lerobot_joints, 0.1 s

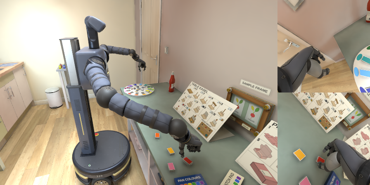R joints 64 75 -79 50 130 -57 -69, 516 -619 51, 0 1 -100, 88 47 0, 24, tips 15 20 124, 15 74 126, 6 43 74, -10 40 66, -21 39 60. L joints 72 97 -78 117 62 -56 49, 450 486 148, 0 0 -100, -95 -32 0, 19, tips 16 -23 125, 15 -70 126, 7 -43 74, -10 -40 66, -21 -39 60. Torso joints 574. Base. Camera 242 -1135 604, 9 91 -41, 99 -11 -2
{"right_j1.pos": 64.1, "right_j2.pos": 74.5, "right_j3.pos": -78.9, "right_j4.pos": 50.5, "right_j5.pos": 129.6, "right_j6.pos": -56.7, "right_j7.pos": -68.7, "right_grip.pos": 25, "right_thumb_x.pos": 15.0, "right_thumb_y.pos": 19.6, "right_thumb_z.pos": 124.2, "right_index_x.pos": 14.9, "right_index_y.pos": 74.0, "right_index_z.pos": 125.5, "right_middle_x.pos": 6.3, "right_middle_y.pos": 43.0, "right_middle_z.pos": 74.2, "right_ring_x.pos": -9.9, "right_ring_y.pos": 40.3, "right_ring_z.pos": 65.9, "right_little_x.pos": -20.9, "right_little_y.pos": 39.2, "right_little_z.pos": 59.5, "left_j1.pos": 71.6, "left_j2.pos": 97.3, "left_j3.pos": -78.2, "left_j4.pos": 117.3, "left_j5.pos": 61.7, "left_j6.pos": -55.9, "left_j7.pos": 49.2, "left_grip.pos": 20, "left_thumb_x.pos": 15.6, "left_thumb_y.pos": -22.8, "left_thumb_z.pos": 124.6, "left_index_x.pos": 15.2, "left_index_y.pos": -70.2, "left_index_z.pos": 125.6, "left_middle_x.pos": 6.5, "left_middle_y.pos": -43.3, "left_middle_z.pos": 74.1, "left_ring_x.pos": -9.8, "left_ring_y.pos": -40.2, "left_ring_z.pos": 65.8, "left_little_x.pos": -21.4, "left_little_y.pos": -39.3, "left_little_z.pos": 59.7, "t1.pos": 573.8, "forward.pos": 0.0, "left.pos": 0.0, "turn_left.pos": 0.0}

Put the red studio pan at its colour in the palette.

{"right_j1.pos": 63.0, "right_j2.pos": 71.9, "right_j3.pos": -78.0, "right_j4.pos": 44.0, "right_j5.pos": 130.9, "right_j6.pos": -58.2, "right_j7.pos": -72.3, "right_grip.pos": 25, "right_thumb_x.pos": 14.9, "right_thumb_y.pos": 19.6, "right_thumb_z.pos": 124.1, "right_index_x.pos": 14.8, "right_index_y.pos": 73.8, "right_index_z.pos": 125.5, "right_middle_x.pos": 6.2, "right_middle_y.pos": 43.2, "right_middle_z.pos": 74.4, "right_ring_x.pos": -9.9, "right_ring_y.pos": 40.3, "right_ring_z.pos": 65.9, "right_little_x.pos": -21.4, "right_little_y.pos": 39.2, "right_little_z.pos": 58.9, "left_j1.pos": 71.6, "left_j2.pos": 97.3, "left_j3.pos": -78.2, "left_j4.pos": 117.3, "left_j5.pos": 61.7, "left_j6.pos": -55.9, "left_j7.pos": 49.2, "left_grip.pos": 20, "left_thumb_x.pos": 15.8, "left_thumb_y.pos": -22.7, "left_thumb_z.pos": 124.7, "left_index_x.pos": 15.1, "left_index_y.pos": -70.0, "left_index_z.pos": 125.5, "left_middle_x.pos": 6.5, "left_middle_y.pos": -43.2, "left_middle_z.pos": 74.1, "left_ring_x.pos": -9.9, "left_ring_y.pos": -40.2, "left_ring_z.pos": 65.7, "left_little_x.pos": -21.2, "left_little_y.pos": -39.3, "left_little_z.pos": 59.7, "t1.pos": 573.8, "forward.pos": 0.0, "left.pos": 0.0, "turn_left.pos": 0.0}
